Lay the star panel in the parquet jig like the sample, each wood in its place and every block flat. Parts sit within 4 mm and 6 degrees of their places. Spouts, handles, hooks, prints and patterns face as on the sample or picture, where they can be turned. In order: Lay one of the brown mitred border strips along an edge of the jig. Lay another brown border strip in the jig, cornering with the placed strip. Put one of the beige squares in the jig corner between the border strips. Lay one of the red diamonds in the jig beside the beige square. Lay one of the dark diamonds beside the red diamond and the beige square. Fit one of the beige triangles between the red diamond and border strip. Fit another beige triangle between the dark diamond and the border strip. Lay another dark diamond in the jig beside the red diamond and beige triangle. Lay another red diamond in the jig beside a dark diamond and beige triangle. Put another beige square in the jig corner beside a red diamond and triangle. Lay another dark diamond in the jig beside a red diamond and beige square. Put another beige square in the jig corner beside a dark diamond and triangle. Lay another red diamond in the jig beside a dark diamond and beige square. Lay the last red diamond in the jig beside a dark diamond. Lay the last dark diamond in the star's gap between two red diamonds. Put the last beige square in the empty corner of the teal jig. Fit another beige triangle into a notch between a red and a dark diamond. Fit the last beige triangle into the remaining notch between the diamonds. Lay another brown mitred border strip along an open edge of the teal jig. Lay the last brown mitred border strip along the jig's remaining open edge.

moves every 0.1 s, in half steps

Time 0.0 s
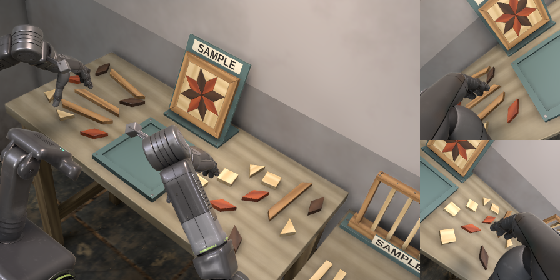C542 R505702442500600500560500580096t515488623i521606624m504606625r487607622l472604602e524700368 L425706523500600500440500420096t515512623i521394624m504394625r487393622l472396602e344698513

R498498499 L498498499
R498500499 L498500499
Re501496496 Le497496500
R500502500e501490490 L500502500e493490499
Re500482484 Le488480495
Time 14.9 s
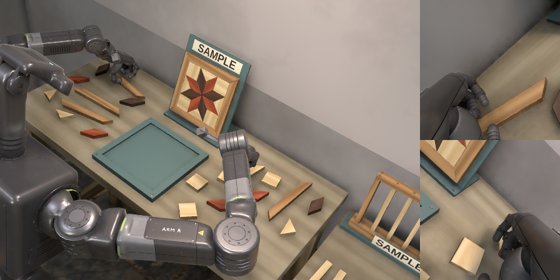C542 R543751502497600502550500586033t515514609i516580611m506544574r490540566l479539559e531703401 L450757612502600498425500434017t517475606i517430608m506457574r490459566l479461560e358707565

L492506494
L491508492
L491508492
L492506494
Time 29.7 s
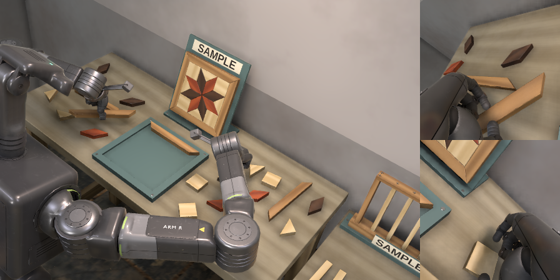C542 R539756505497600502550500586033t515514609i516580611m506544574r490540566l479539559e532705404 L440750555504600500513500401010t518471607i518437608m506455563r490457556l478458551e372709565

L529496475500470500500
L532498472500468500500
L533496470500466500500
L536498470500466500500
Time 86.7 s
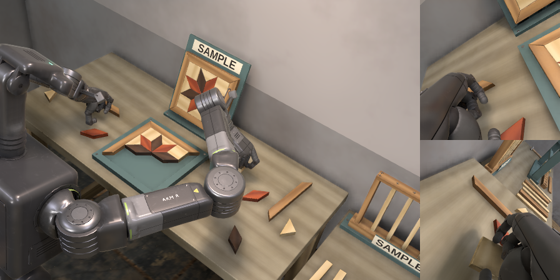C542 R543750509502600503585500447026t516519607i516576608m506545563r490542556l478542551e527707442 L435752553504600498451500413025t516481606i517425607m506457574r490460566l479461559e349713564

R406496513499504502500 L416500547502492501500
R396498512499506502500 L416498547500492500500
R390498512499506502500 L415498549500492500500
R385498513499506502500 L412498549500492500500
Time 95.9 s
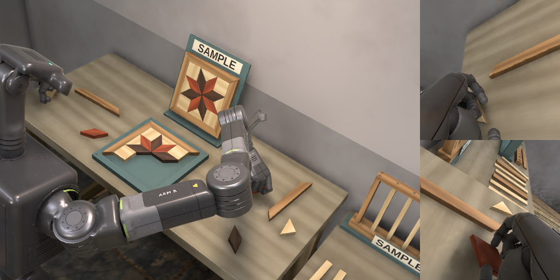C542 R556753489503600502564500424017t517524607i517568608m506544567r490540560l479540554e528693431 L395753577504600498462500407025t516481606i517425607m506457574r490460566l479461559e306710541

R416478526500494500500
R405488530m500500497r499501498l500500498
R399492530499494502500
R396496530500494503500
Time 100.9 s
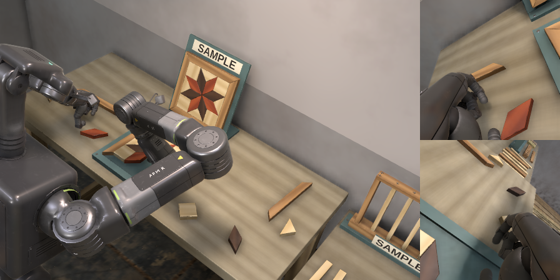C542 R493752497503600505581501442025t516519606i516574607m506543574r490540565l478539559e519688452 L430753548503600499463500407025t516481606i517425607m506457574r490460566l479461559e351717564

R564498433498492499500 L532532472
R565498435500494500500 L516522484
R567498433500492500500
R565498435498492499500 L500498497
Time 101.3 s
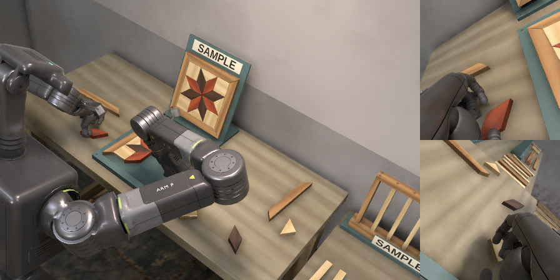C542 R506752484503600505584501446025t516519606i516574607m506543574r490540566l479539559e527689433 L434758545503600499463500407025t516481606i517425607m506457574r490460566l479461559e357721565

R561498436498492499500
R563498438497492500500
R564498436499492502500
R565498435500492500500
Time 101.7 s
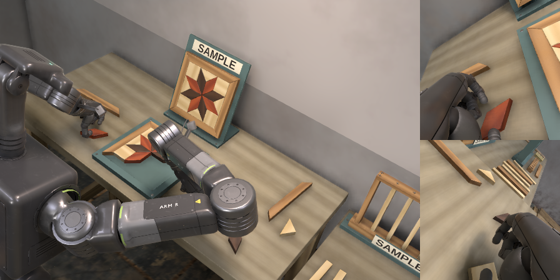C542 R519752472502600504587500451025t516519606i516574607m506543574r490540566l479539559e530692414 L434758544503600499463500407025t516481606i517425607m506457574r490460566l479461559e358721565

R562498435500492500500
R559498439498494499500
R555498444498494499500
R552500450498494499500
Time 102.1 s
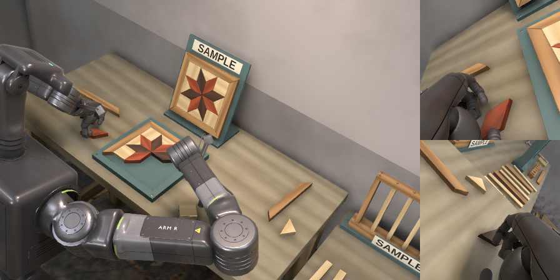C542 R531752460501600504590500456025t516519606i516574607m506543574r490540566l479539559e529696395 L434758544503600499463500407025t516481606i517425607m506457574r490460566l479461559e357721565

R547502453500494500500
R542506457500494500500
R535512461
R527526471498496499500
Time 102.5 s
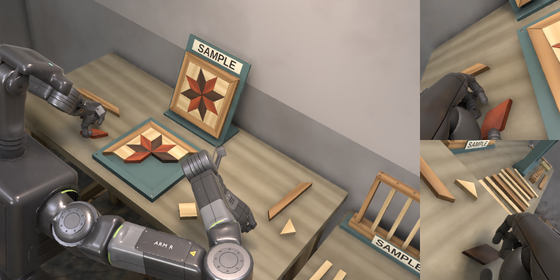C542 R539754451501600504591501459025t516519606i516574607m506543574r490540566l479539559e526701382 L434758544503600499463500407025t516481606i517425607m506457574r490460566l479461559e357721565

R520530480
R509520489
hold
R497498500501500498500
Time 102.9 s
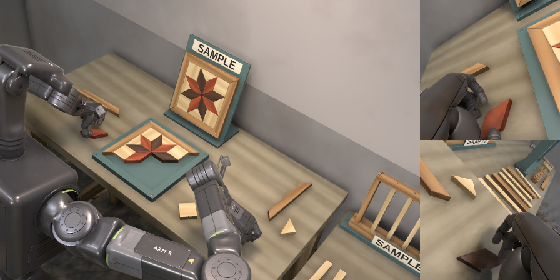C542 R542758448501600503592500460025t516519606i516574607m506543574r490540566l479539559e525704379 L434758544503600499463500407025t516481606i517425607m506457574r490460566l479461559e358721565

hold
hold
L497508500
L494520500
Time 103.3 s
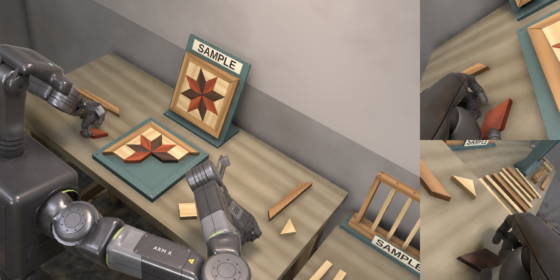C542 R542758448502600503592500460025t516519606i516574607m506543574r490540566l479539559e525704379 L434758544503600499463500407025t516481606i517425607m506457574r490460566l479461559e357721565

L494524500
L497518500
hold
L498502499
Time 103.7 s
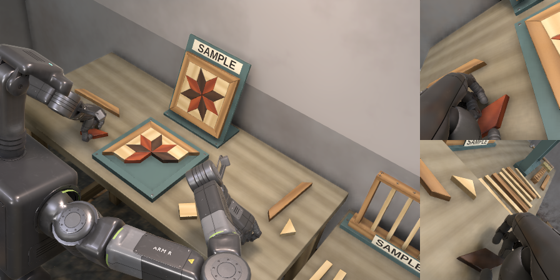C542 R542758448502600503592500460025t516519606i516574607m506543574r490540566l479539559e525704379 L434762545503600499463500407025t516481606i517425607m506457574r490460566l479461559e356723564

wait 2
L497498500
Lt500497500i500504500
Lt501491500i501509500
Lt500497500i500501500
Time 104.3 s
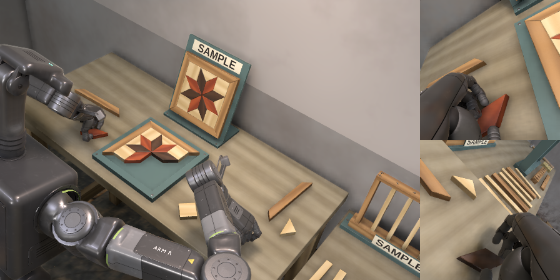C542 R542758448502600503592500460025t516519606i516574607m506543574r490540566l479539559e525704379 L434762545503600499463500407017t517476606i517431608m506457574r490460566l479461559e356723564

Lt500503500i500501500
Lt499503500i500502500
Lt500499499i501507498m500500497r500500498l500500498
Lt500501500i500501500m500500499r499500500l501500500
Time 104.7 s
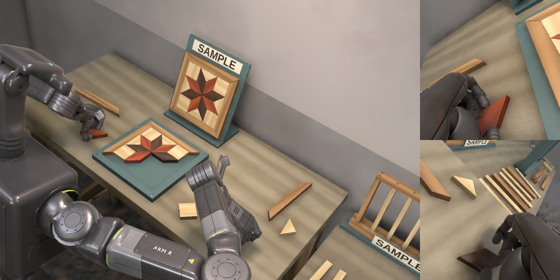C542 R542758448502600503592500460025t516519606i516574607m506543574r490540566l479539559e525704379 L434762545503600499463500407018t516478606i517433607m506457573r490460565l478461558e356723564

Lt501497500i500501500m500500501r500500501
Li500502500m500500501r500500501l500500501
Lt500496499i500504499m500500498r500500498l500499498
Lt500496499i501505499m500500497r500500497l500500498
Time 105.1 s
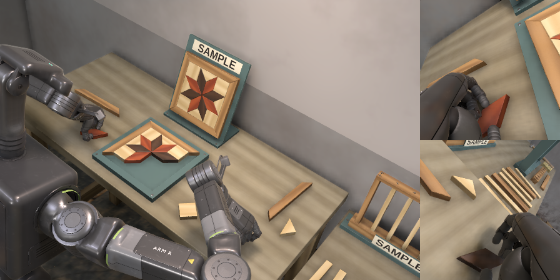C542 R542758448502600503592500460025t516519606i516574607m506543574r490540566l479539559e525704379 L434762545503600499463500407017t517477607i517432608m506457572r490460564l479460558e356723564

Lm500500497r500500497l501500497
L497492500t500496498i501506498m500500497r500500497l500500498
L497472500t500495498i501507498m500500497r500500497l500500498
L501452498500502500500t500494498i501508497m500500497r500500497l500499498
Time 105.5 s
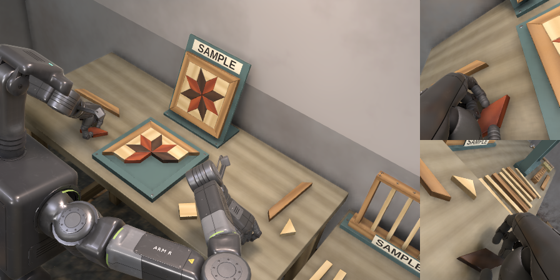C542 R542758449502600503592500460025t516519606i516574607m506543574r490540566l479539559e525704379 L434759545503600499463500407017t517476607i517432608m507457569r490460561l479461555e356722564

L513444490500508500500
L525450482500516500500t500493497i501509496m500500497r500499498l501499498
L540464474500526500500
L550478466500532500500m500500497r500499498l500499498
